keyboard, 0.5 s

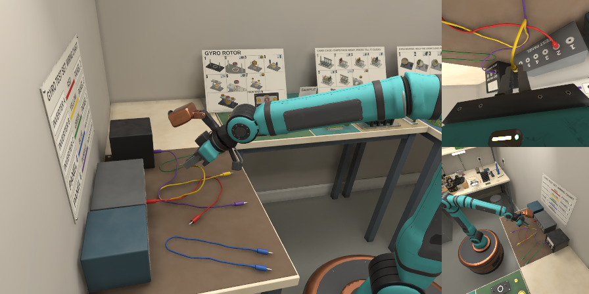R -72 537 799, -67 72 21, -31 -1 -95, 12. Base. Camera 663, 2 51 86, 100 -4 0

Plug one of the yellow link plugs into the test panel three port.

> a25 f12 s24 i1 q16 j3 x11
